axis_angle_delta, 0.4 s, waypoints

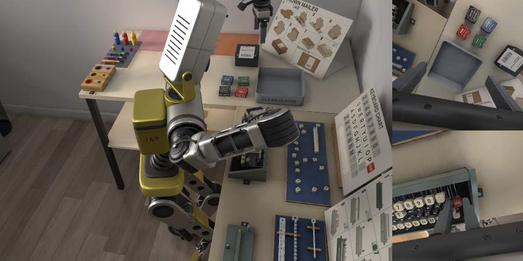R 278 -82 68, 0 0 -100, -27 -96 0, 20. L 388 392 316, 0 0 -100, 0 100 0, 110. Base. Camera 73 -932 1051, 1 73 -69, 99 -7 -7

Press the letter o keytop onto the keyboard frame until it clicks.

right position: 1.9 -1.5 1.8; rotation: 0.00 -0.01 -1.00 6.2
left position: 0.0 -0.1 0.0
base: 0.0 0.0 0.0
